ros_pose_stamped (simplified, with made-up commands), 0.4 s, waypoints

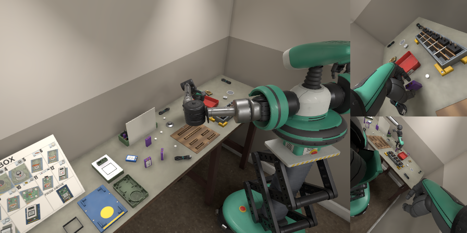R 211 -330 322, 1 0 -100, 71 71 0, 3, tips 15 34 124, 16 60 125, 6 43 74, -10 40 66, -22 39 60. L 509 330 58, 0 1 -100, -53 85 1, 13, tips 15 -27 125, 15 -67 126, 7 -43 74, -10 -40 66, -21 -39 59. Base. Camera -658 815 964, 76 -21 -62, -27 -96 0
right_pose: {position: {x: 0.2111, y: -0.3305, z: 0.3219}, orientation: {x: 0.383, y: 0.924, z: 0.000, w: 0.004}}
right_gripper: {position: 0.0033}
right_thumb: {thumb_x: 0.0152, thumb_y: 0.0336, thumb_z: 0.1244}
right_index: {index_x: 0.0158, index_y: 0.0604, index_z: 0.1253}
right_middle: {middle_x: 0.0062, middle_y: 0.0433, middle_z: 0.0738}
right_ring: {ring_x: -0.0099, ring_y: 0.0400, ring_z: 0.0659}
right_little: {little_x: -0.0217, little_y: 0.0392, little_z: 0.0599}
left_pose: {position: {x: 0.5089, y: 0.3298, z: 0.0582}, orientation: {x: -0.278, y: 0.961, z: 0.004, w: 0.000}}
left_gripper: {position: 0.0134}
left_thumb: {thumb_x: 0.0149, thumb_y: -0.0266, thumb_z: 0.1247}
left_index: {index_x: 0.0152, index_y: -0.0666, index_z: 0.1255}
left_middle: {middle_x: 0.0066, middle_y: -0.0433, middle_z: 0.0744}
left_ring: {ring_x: -0.0100, ring_y: -0.0399, ring_z: 0.0660}
left_little: {little_x: -0.0211, little_y: -0.0395, little_z: 0.0591}
base: {forward: 0.0000, left: 0.0000, turn_left: 0.000}

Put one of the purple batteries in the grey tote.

right_pose: {position: {x: 0.2112, y: -0.3306, z: 0.3218}, orientation: {x: 0.383, y: 0.924, z: 0.000, w: 0.003}}
right_gripper: {position: 0.0032}
right_thumb: {thumb_x: 0.0150, thumb_y: 0.0342, thumb_z: 0.1245}
right_index: {index_x: 0.0157, index_y: 0.0604, index_z: 0.1253}
right_middle: {middle_x: 0.0066, middle_y: 0.0430, middle_z: 0.0737}
right_ring: {ring_x: -0.0100, ring_y: 0.0399, ring_z: 0.0661}
right_little: {little_x: -0.0215, little_y: 0.0393, little_z: 0.0600}
left_pose: {position: {x: 0.5088, y: 0.3298, z: 0.0574}, orientation: {x: -0.278, y: 0.960, z: 0.004, w: 0.001}}
left_gripper: {position: 0.0056}
left_thumb: {thumb_x: 0.0149, thumb_y: -0.0326, thumb_z: 0.1247}
left_index: {index_x: 0.0153, index_y: -0.0616, index_z: 0.1255}
left_middle: {middle_x: 0.0066, middle_y: -0.0434, middle_z: 0.0746}
left_ring: {ring_x: -0.0101, ring_y: -0.0399, ring_z: 0.0660}
left_little: {little_x: -0.0208, little_y: -0.0395, little_z: 0.0592}
base: {forward: 0.0000, left: -0.0001, turn_left: 0.000}
